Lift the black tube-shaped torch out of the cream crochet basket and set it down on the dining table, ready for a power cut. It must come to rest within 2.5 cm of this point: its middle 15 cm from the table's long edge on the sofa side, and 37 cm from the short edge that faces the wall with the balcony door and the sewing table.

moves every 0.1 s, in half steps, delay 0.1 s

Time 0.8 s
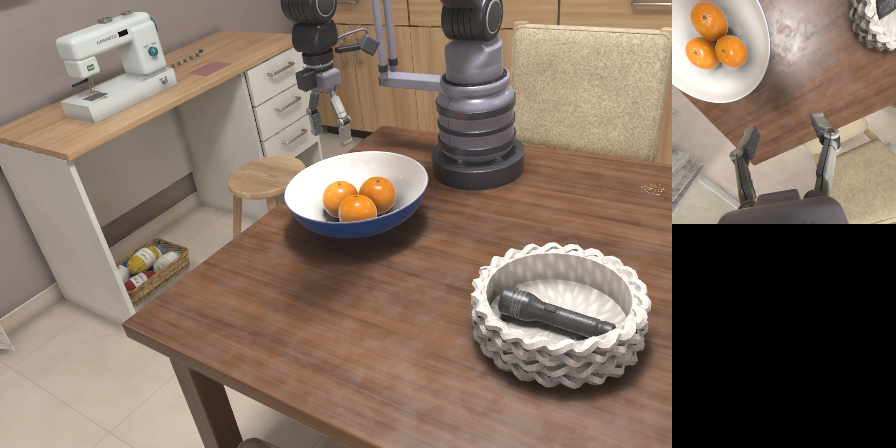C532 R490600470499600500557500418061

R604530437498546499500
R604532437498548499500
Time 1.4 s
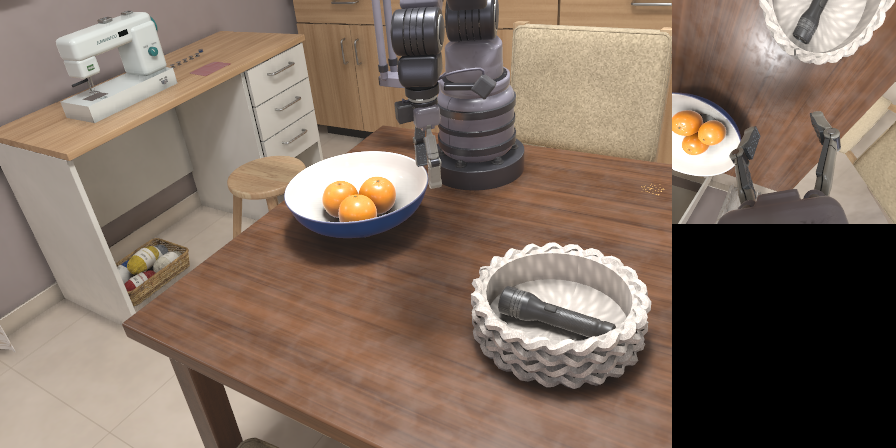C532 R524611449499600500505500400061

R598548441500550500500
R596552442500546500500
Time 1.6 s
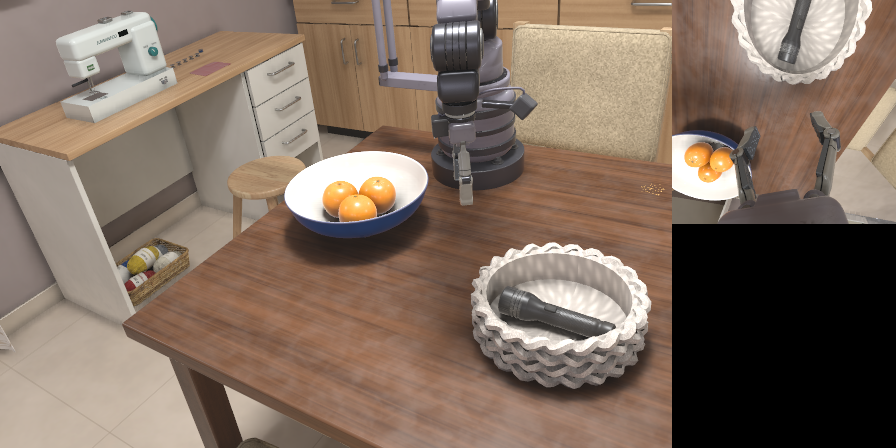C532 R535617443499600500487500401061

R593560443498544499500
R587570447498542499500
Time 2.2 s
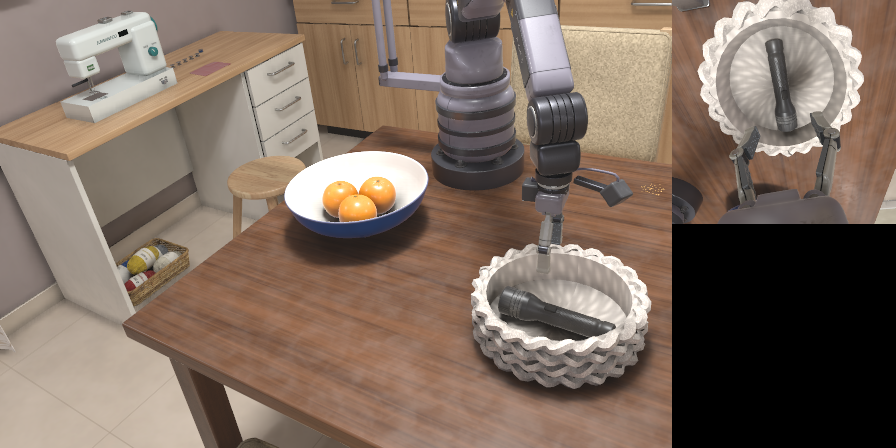C532 R558639429499600500448500415061

R505530498500514500500
hold
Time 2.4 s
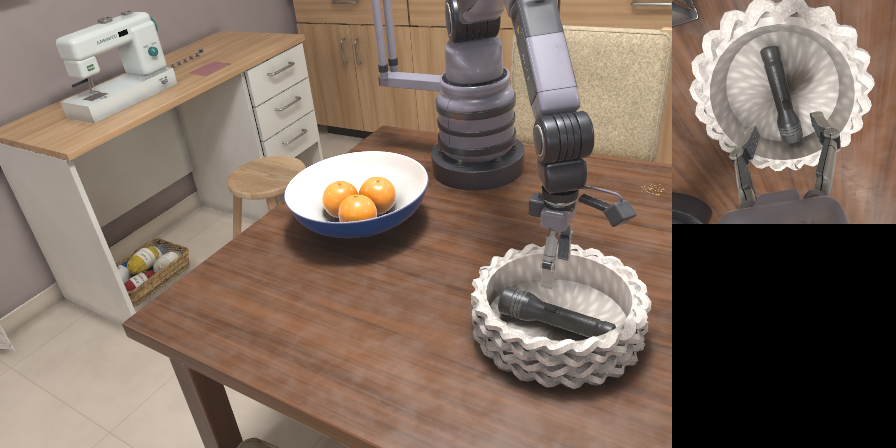C532 R559643428499600500443500418061

R500502500
hold
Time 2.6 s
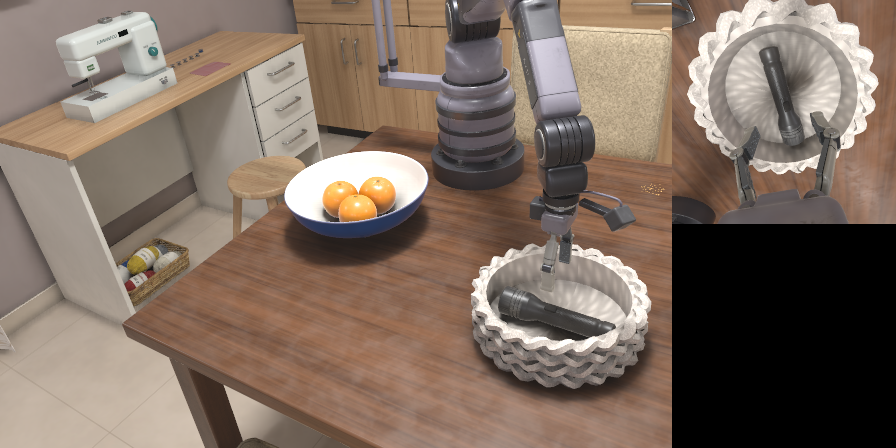C532 R559643428499600500442500418061

hold
R503510499
R507528499
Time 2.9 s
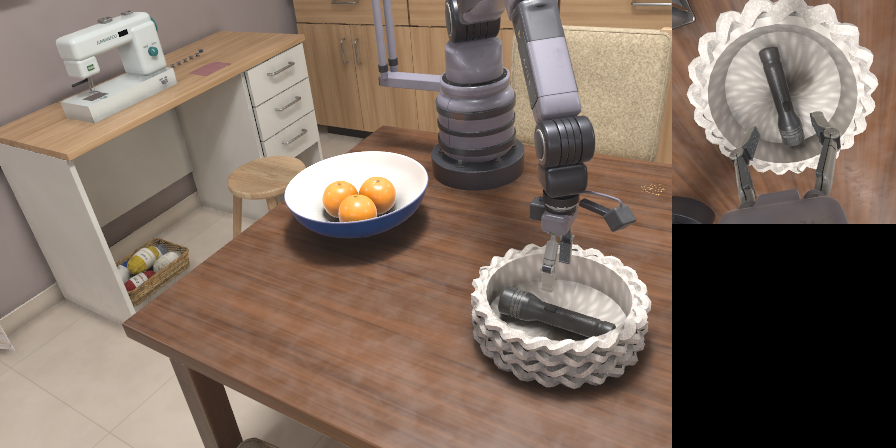C532 R559644428499600500442500418061

R510550498
R508568497499500497500
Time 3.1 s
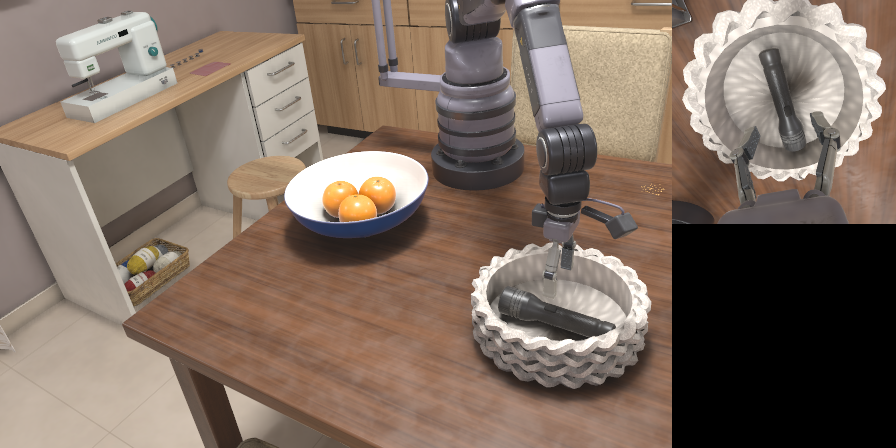C532 R560649428499600500442500418061

R505570498
R502562501
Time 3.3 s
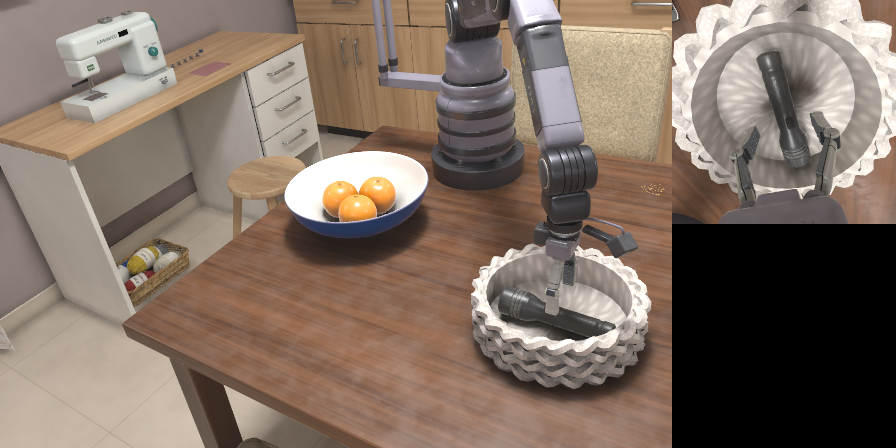C532 R561657428501600500442500418061

R502548501
R500534500
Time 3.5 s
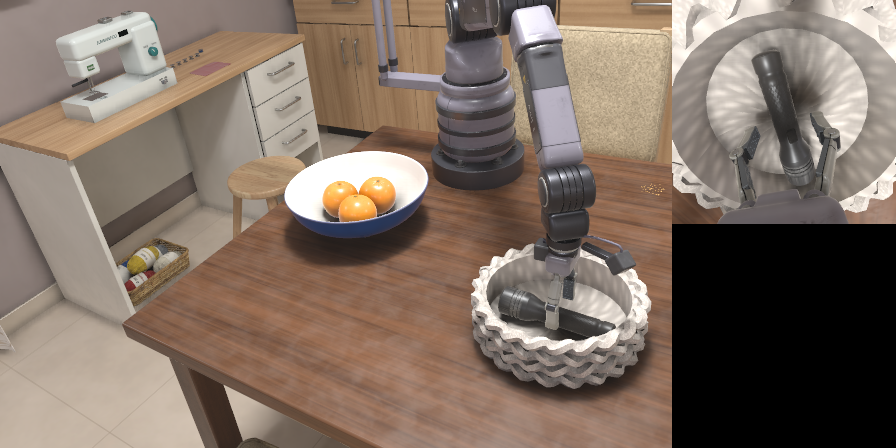C532 R561663428501600500442500418061

R500520500
hold
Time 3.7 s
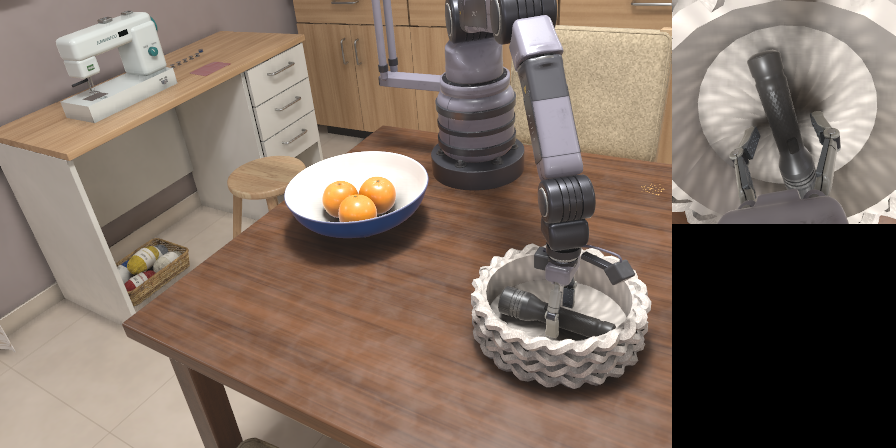C532 R561665428501600500442500418061

hold
R500498500500500500460
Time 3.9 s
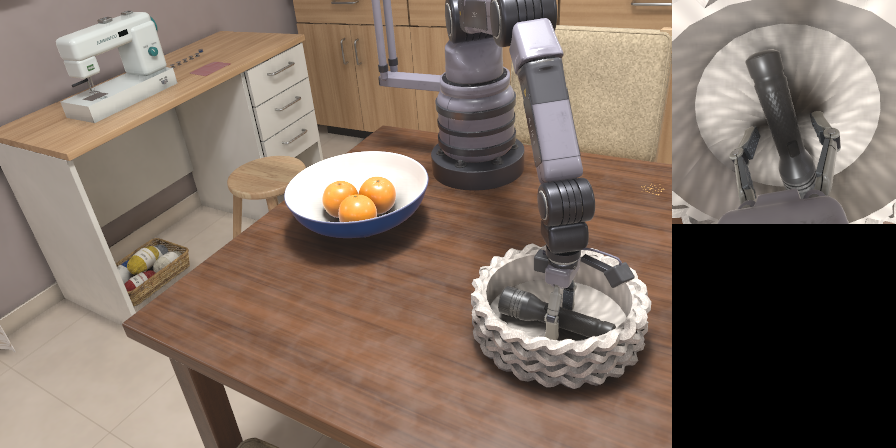C532 R561665428501600500442500418061

R500500500500500500460
R500500500500500500460
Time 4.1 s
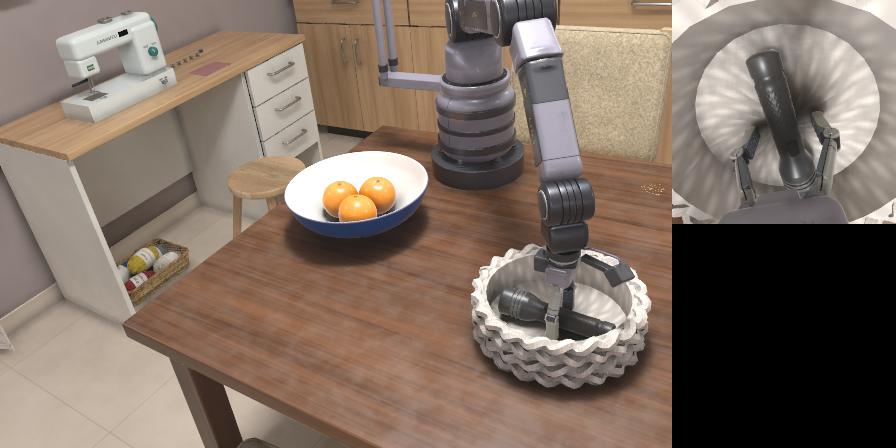C532 R561665428501600500442500418056

R500500500500500500460
R500500500500500500460
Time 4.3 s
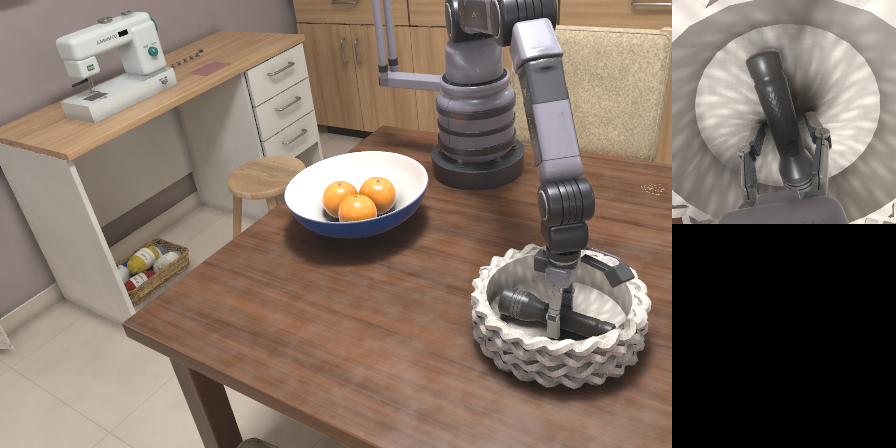C532 R561665428501600500442500418040

R500500500500500500460
hold
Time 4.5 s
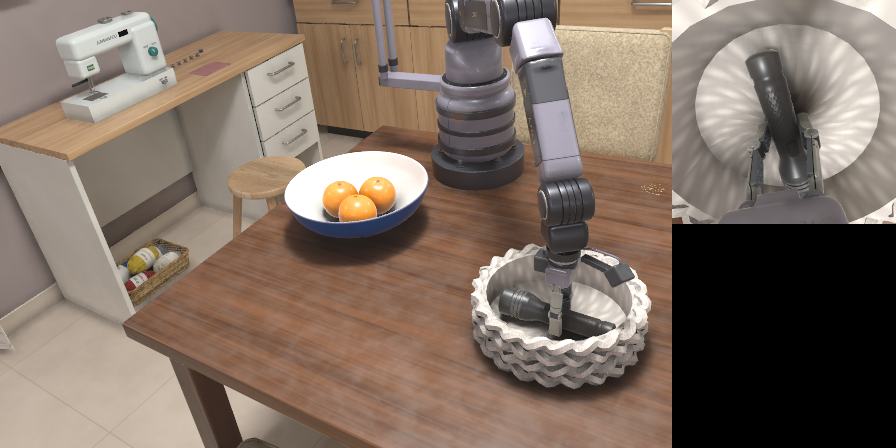C532 R561665428501600500442500418029

R500500500
hold
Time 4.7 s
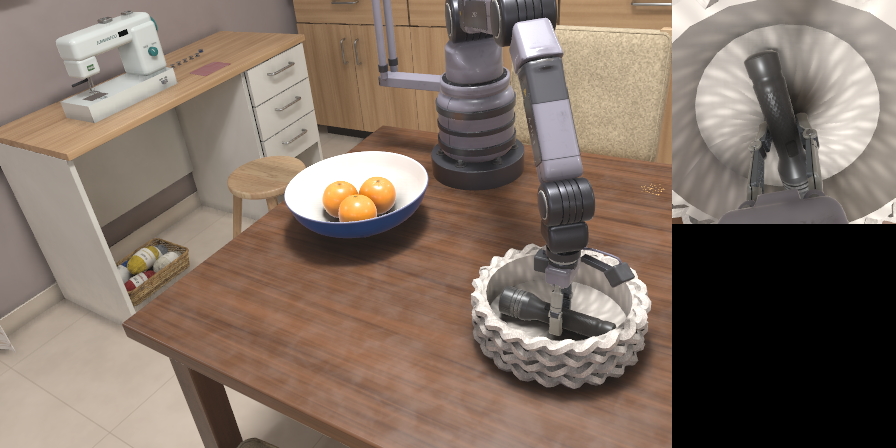C532 R561665428501600500442500418028

R500488500
R500468500
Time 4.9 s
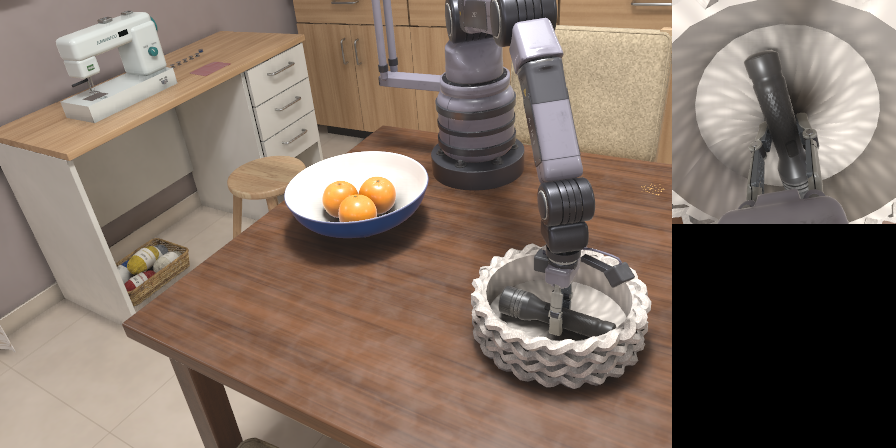C532 R561664428501600500442500418028

R501438498
R498412499
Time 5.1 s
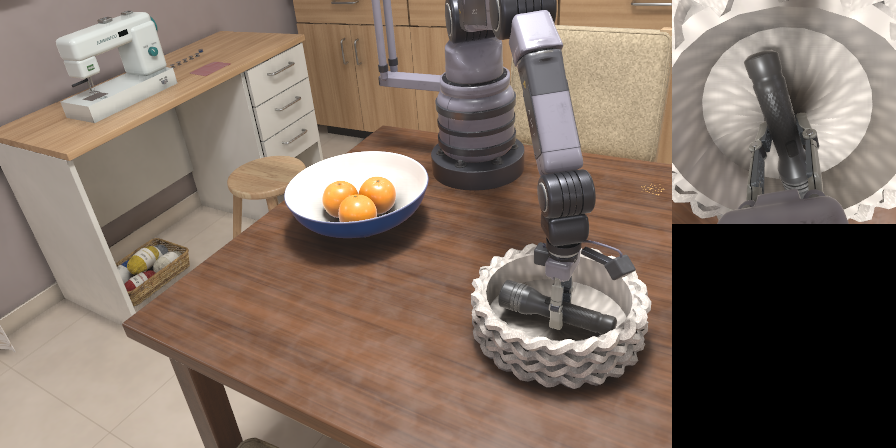C532 R561658428501600500442500418028

R484404502
R460412506
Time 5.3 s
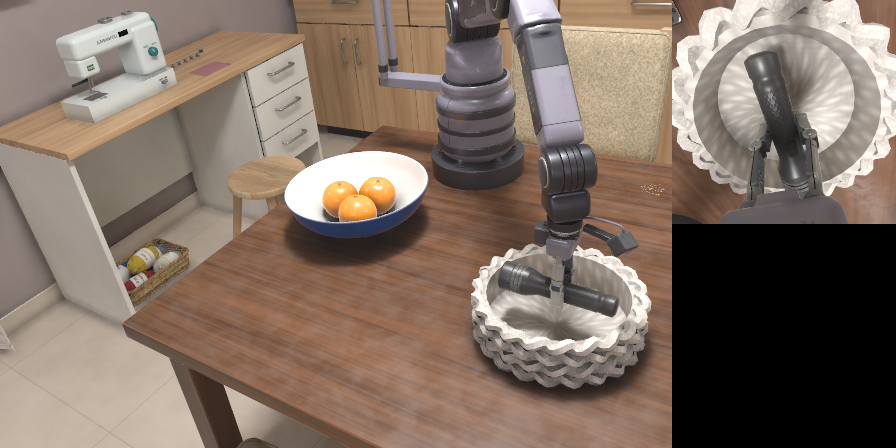C532 R560648428501600500442500418028

R432436510
R409466512
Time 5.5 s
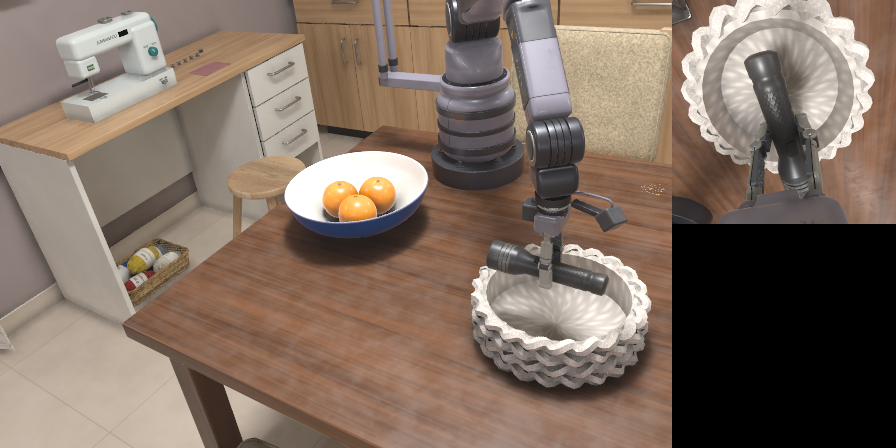C532 R553640429501600500442500418028

R397488516
R392498516
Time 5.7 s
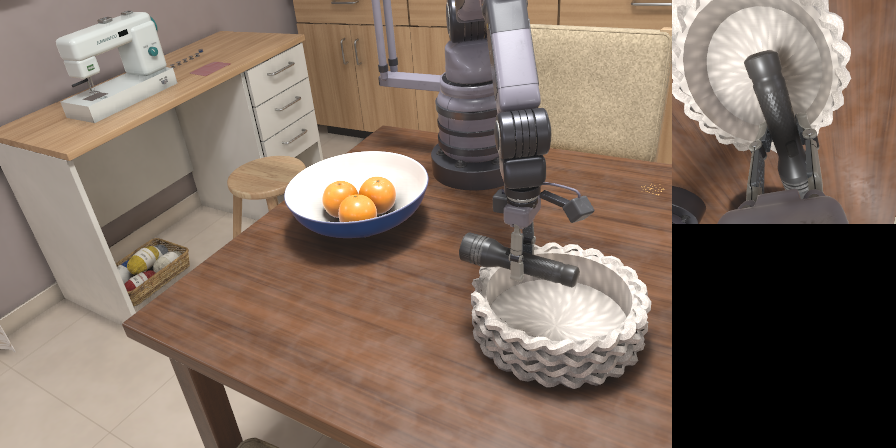C532 R541639431501600500442500418028

R394502517
R394506517
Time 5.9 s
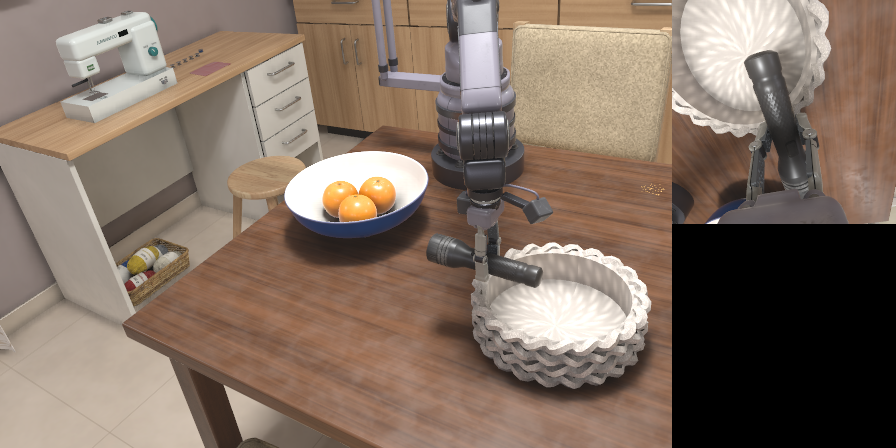C532 R530639432501600500442500418028

R394508517
R395512515
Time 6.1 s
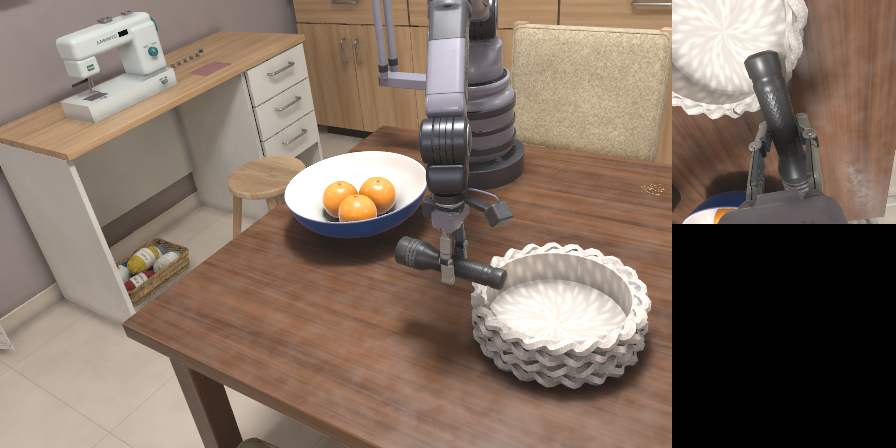C532 R518640434501600500442500418028

R395516515
R397520516
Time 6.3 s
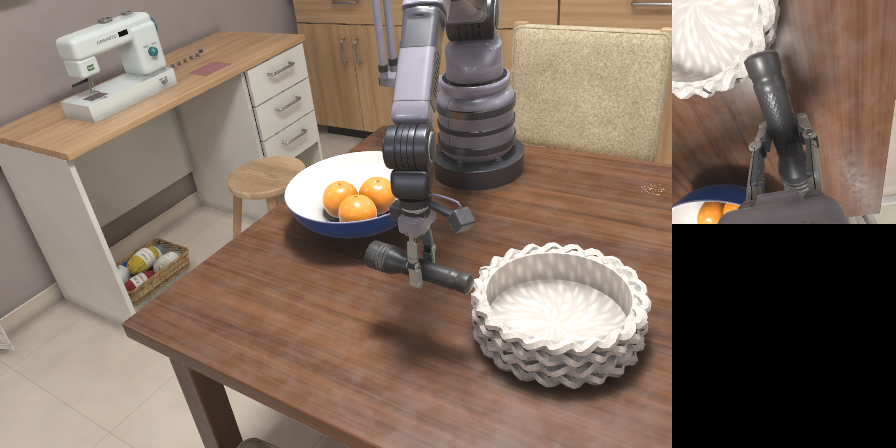C532 R506642436501600500442500418028

R399526517
R401536516501502503500
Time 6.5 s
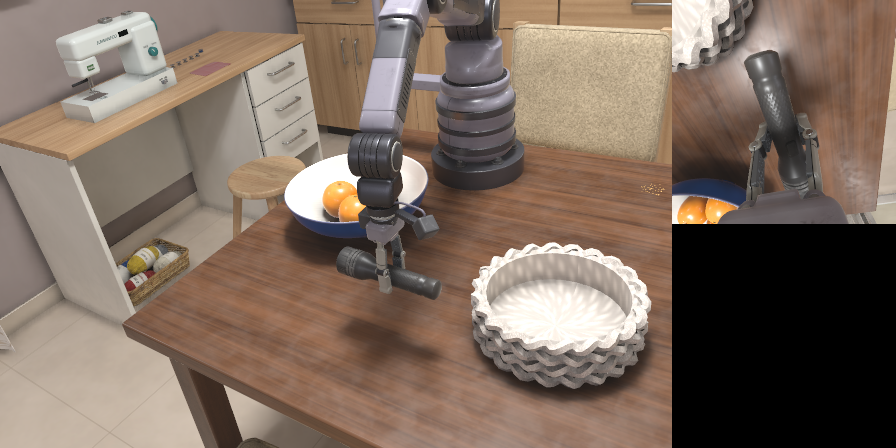C532 R495645437501600500442500418028

R408548514
R418560512499500502500
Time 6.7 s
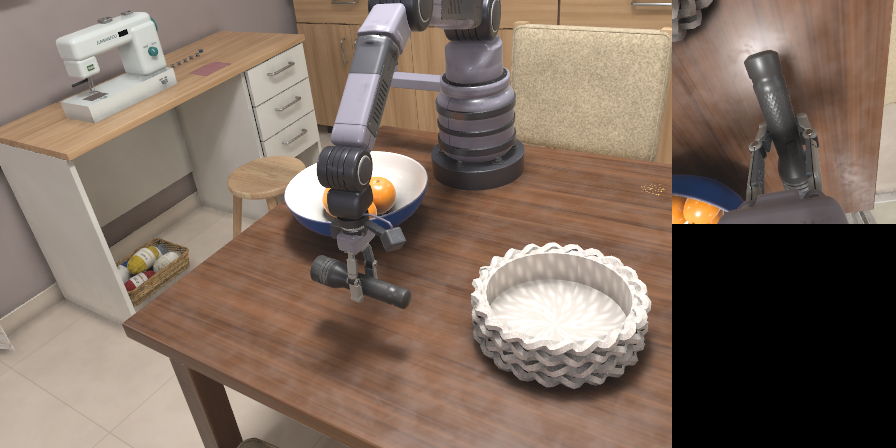C532 R485650439500600500442500419028

R436568511
R460566506
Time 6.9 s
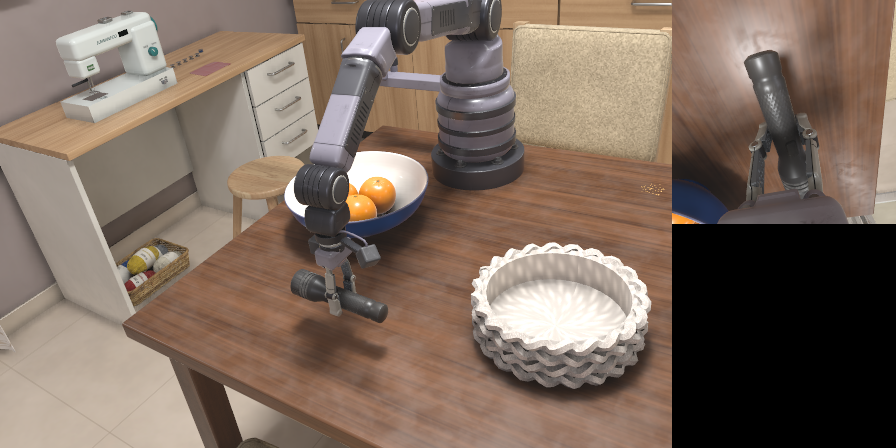C532 R478657440500600500442500418028

R479556504
R491540500
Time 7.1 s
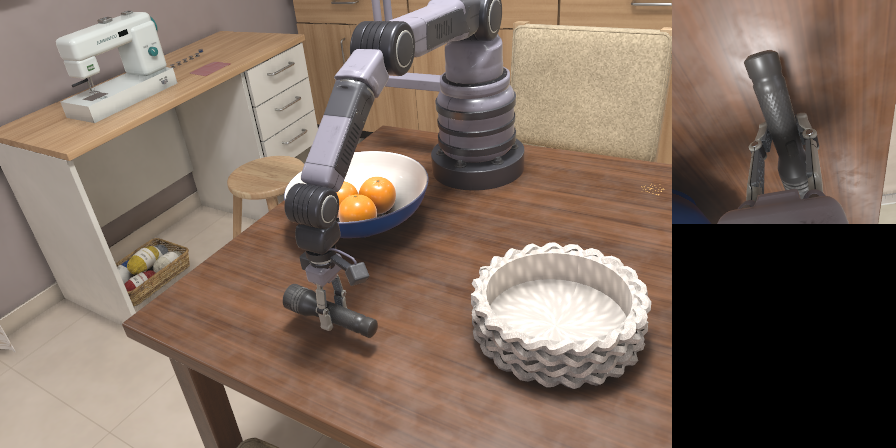C532 R475664440500600500442500418028

R498524499
hold
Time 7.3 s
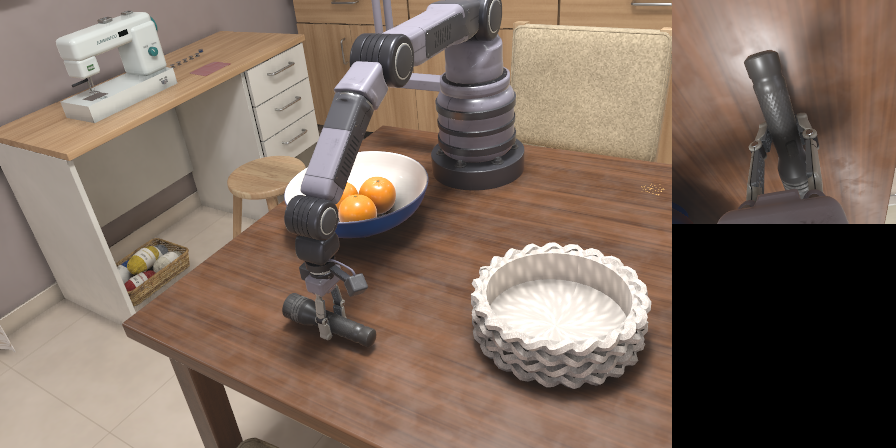C532 R475667440500600500442500418028

R500500500
hold
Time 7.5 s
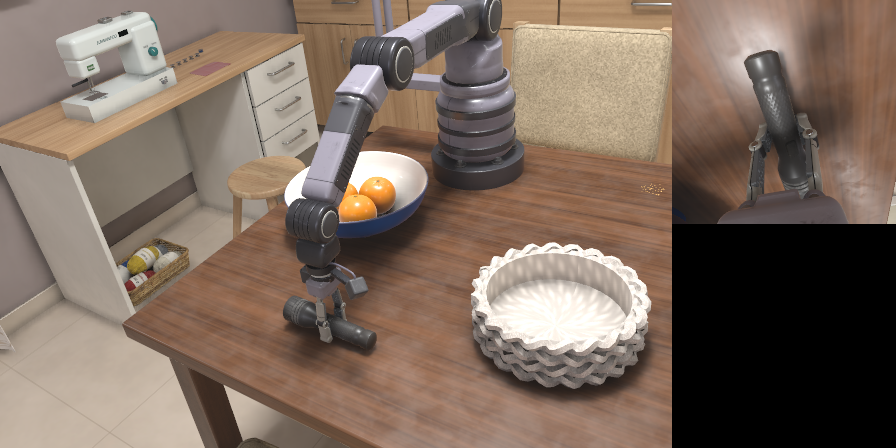C532 R475667440500600500442500418028

hold
R500502500
R500506500
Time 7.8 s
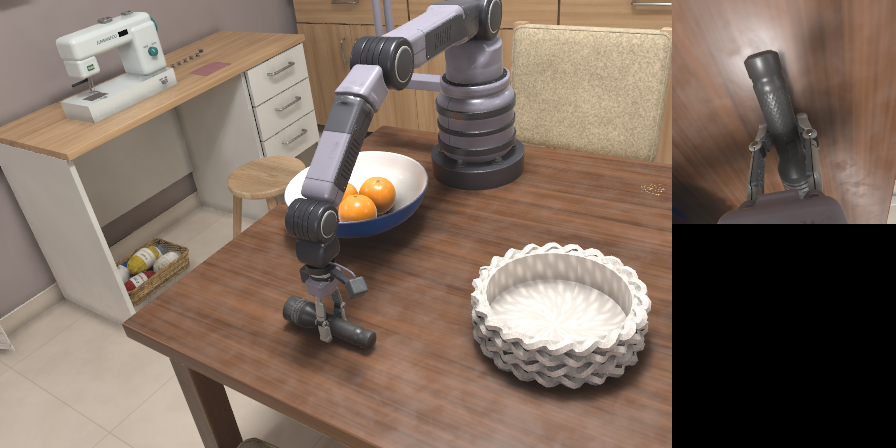C532 R475668440500600500442500418028

R500508500
R500510500
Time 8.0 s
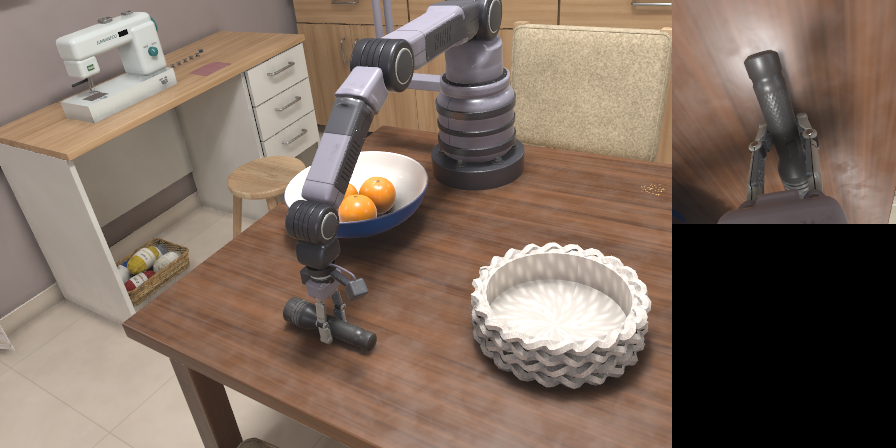C532 R475668440500600500442500419028

R500498500
hold
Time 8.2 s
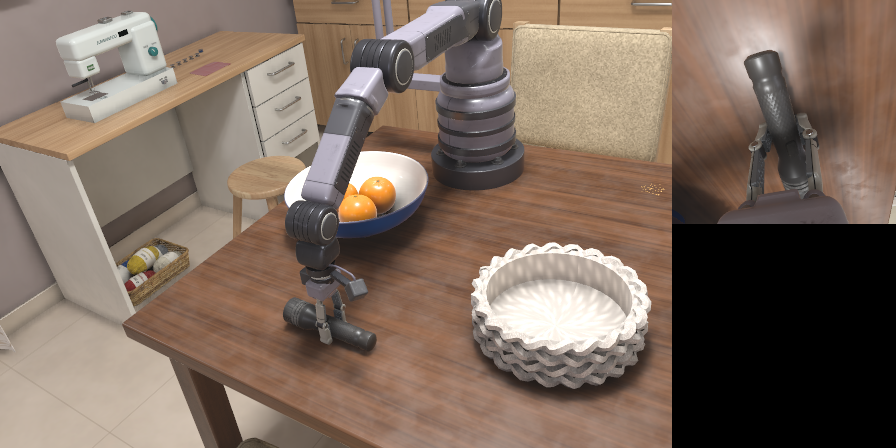C532 R475668440500600500442500418028

hold
R500500500
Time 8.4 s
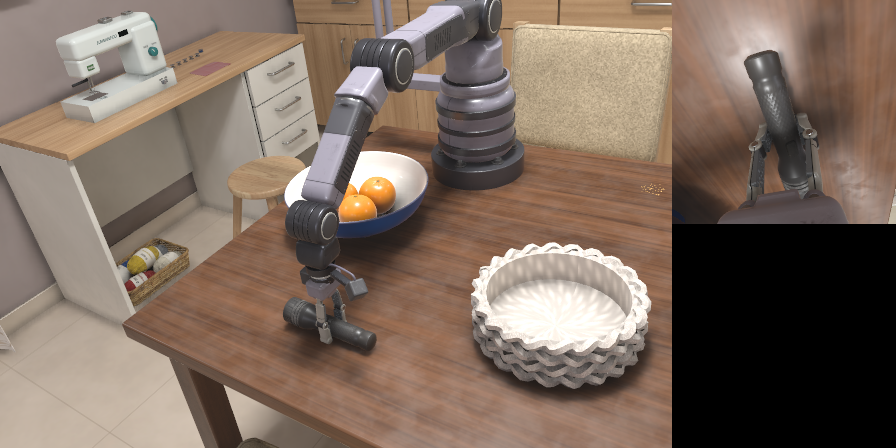C532 R475668440500600500442500418028

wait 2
R500498500500500500540
R500498500500500500540
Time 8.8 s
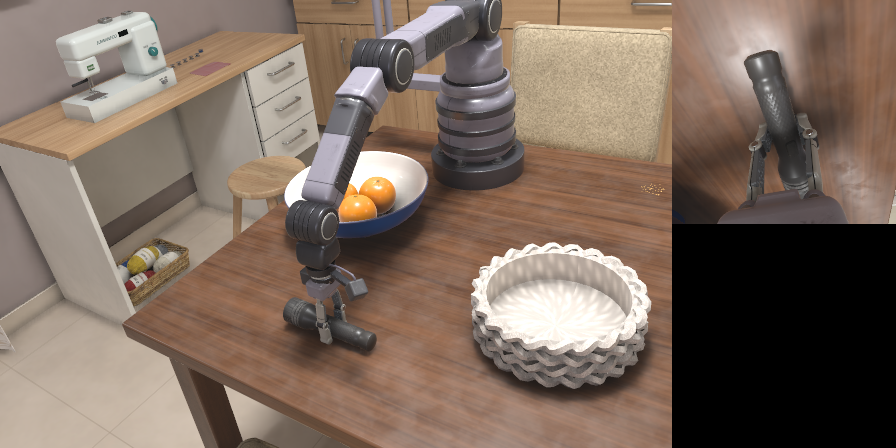C532 R475668440500600500442500418029

R500496500500500500540
R502494501500500500540
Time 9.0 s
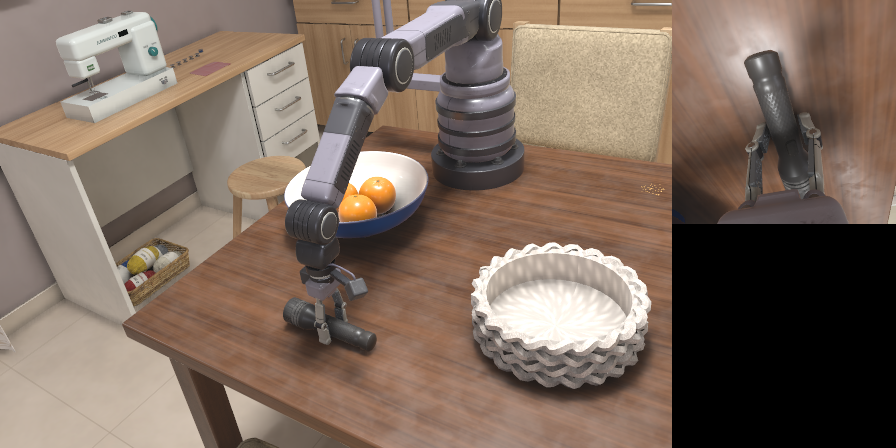C532 R475668440500600500442500418042

R502484501500500500540
R500470500500500500540
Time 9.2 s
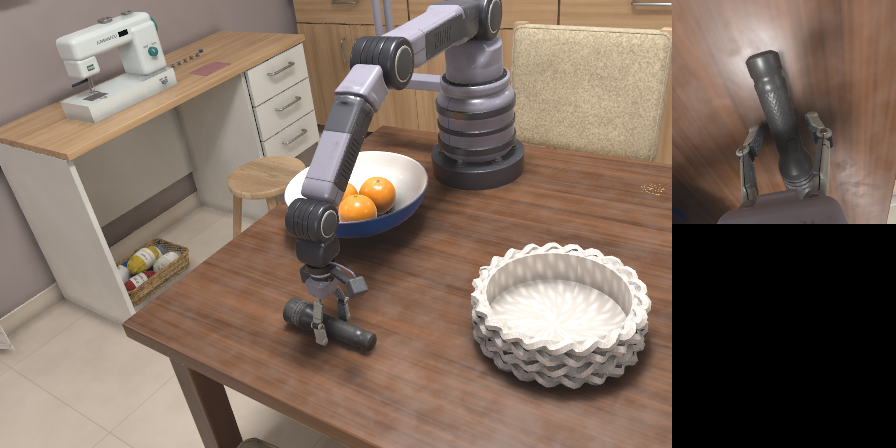C532 R475666440500600500442499418059

R500448500500500500533
R500428500
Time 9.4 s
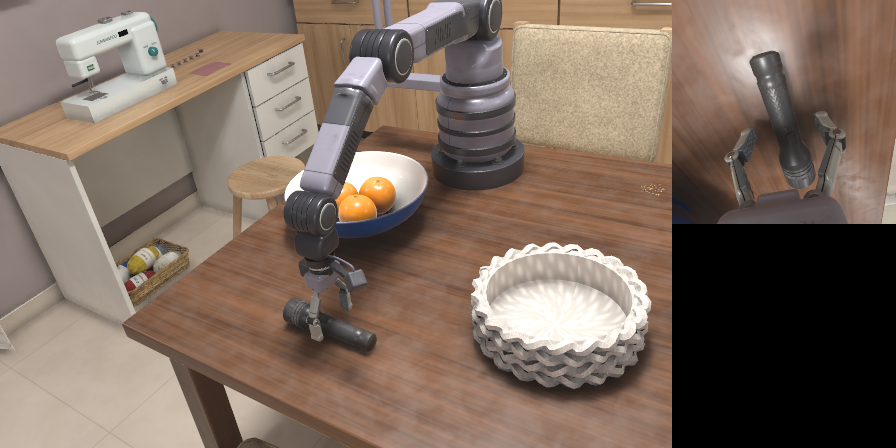C532 R475661440500600500442499418077

R500414500
R500412500
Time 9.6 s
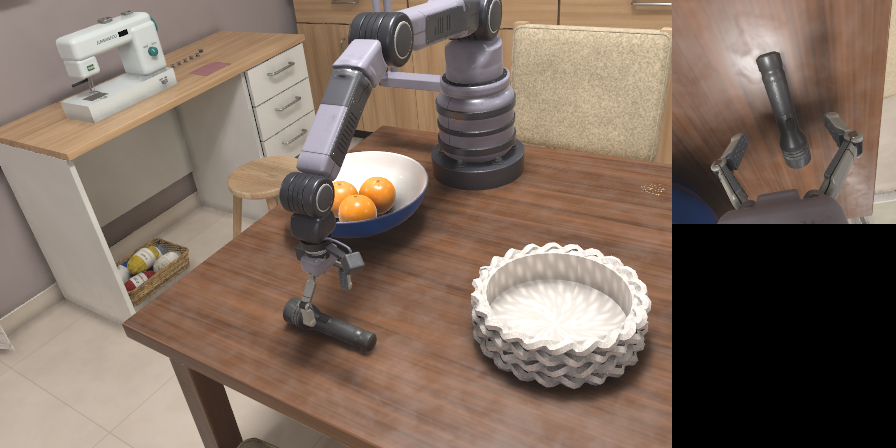C532 R475652440500600499442499418092

R498430499
R500454500
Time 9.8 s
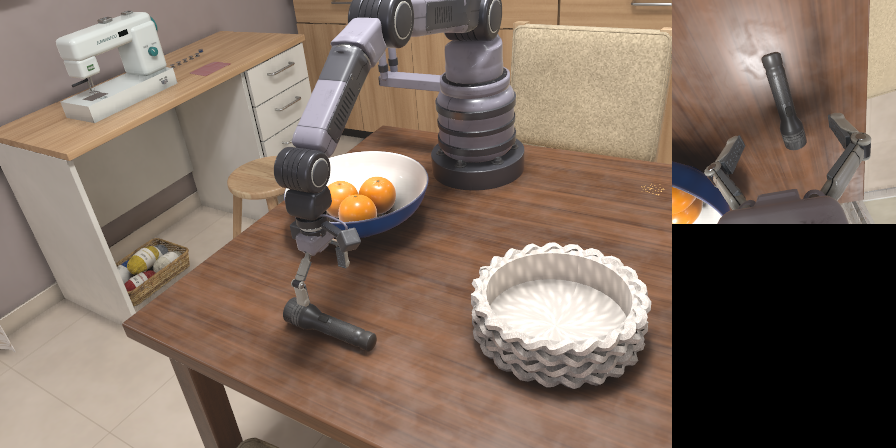C532 R475643440500600499442499418092

R500478500
hold
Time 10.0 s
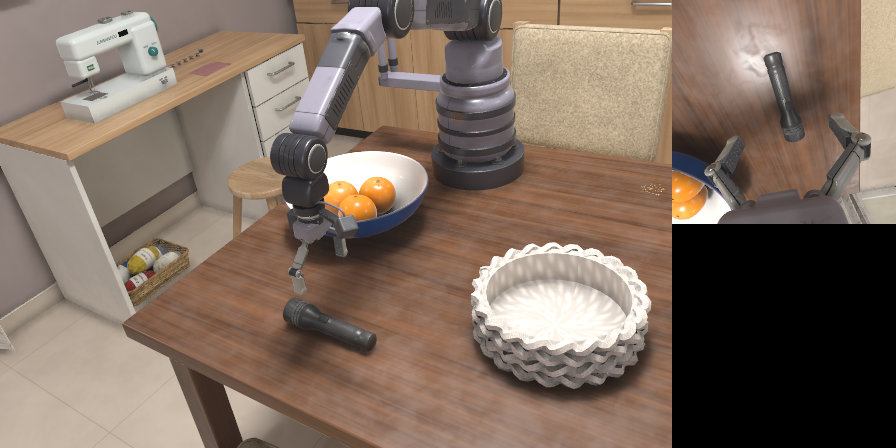C532 R475641440500600500442499418092

hold
R500500500
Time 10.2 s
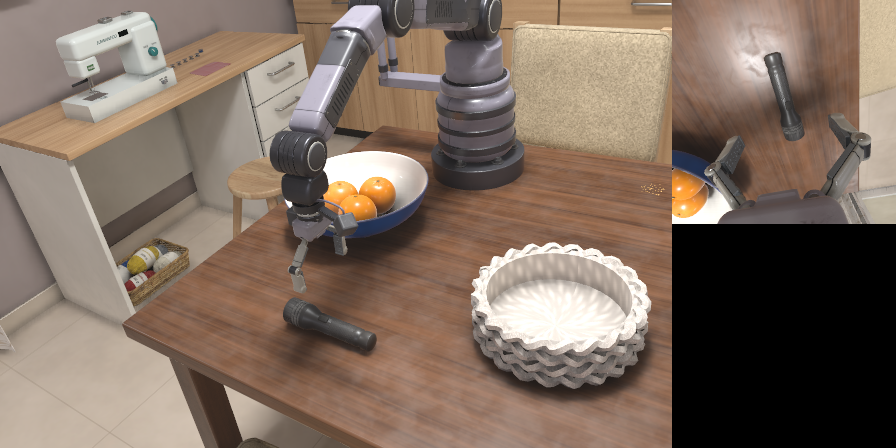C532 R475641440500600500442499418092

hold
hold
